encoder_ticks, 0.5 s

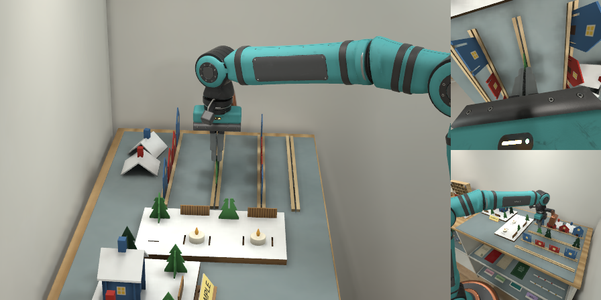R joints 42 9 93 0 77 62, 568 -463 100, 0 0 -100, 97 -25 0, 2. Base. Camera 916 1109 893, -21 -88 -44, -98 22 2
2530,2150,3110,2048,2928,2752,2,0,0,2048

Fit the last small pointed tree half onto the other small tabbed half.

2451,2081,3118,2047,2989,2837,0,0,0,2048
